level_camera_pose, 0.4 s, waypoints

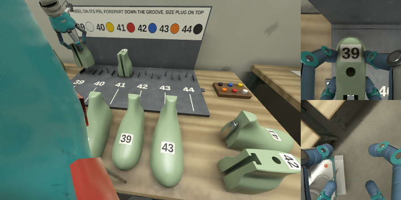R 443 86 -142, 25 95 19, -14 23 -96, 65, tips 0 -40 123, 39 0 123, 0 39 123, -39 0 123. L -335 156 547, 4 93 36, 77 -25 58, 43, tips 0 28 122, 28 0 122, 0 -29 122, -28 0 122. Base. Head 51 43. Camera 311, 0 68 73, 100 0 0
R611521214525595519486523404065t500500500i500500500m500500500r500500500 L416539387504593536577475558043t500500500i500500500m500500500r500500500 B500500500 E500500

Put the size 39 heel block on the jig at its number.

R611522214525595518486522403066 L416539386504594535578475557029t500473485i462500475m500539475r538500476 E497500
